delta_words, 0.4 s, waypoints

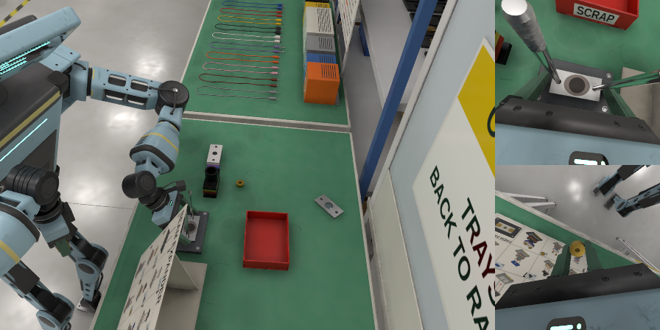R -392 815 536, 0 100 0, -58 0 82, 27. L -134 1006 741, 61 79 -6, -9 0 -100, 103. Base. Camera 1041, 3 71 71, 100 -4 0

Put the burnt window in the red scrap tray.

R right 0 tipaway 0 close 5 L right 2 tipaway 0 close 23 B500500500
